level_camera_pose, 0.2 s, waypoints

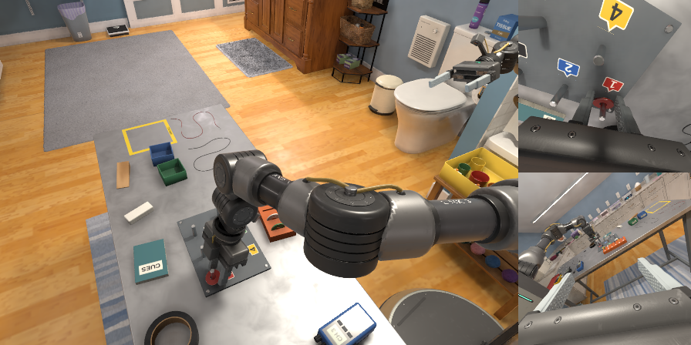R 548 451 857, -87 20 -44, -36 36 86, 110. L -94 682 397, -22 96 -16, 59 0 -81, 35. Camera 1566, 0 68 73, 100 0 0
R637613464413520456464536586110 L477670349478596484559500419035

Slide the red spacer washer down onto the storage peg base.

L476671349479597485558500419030
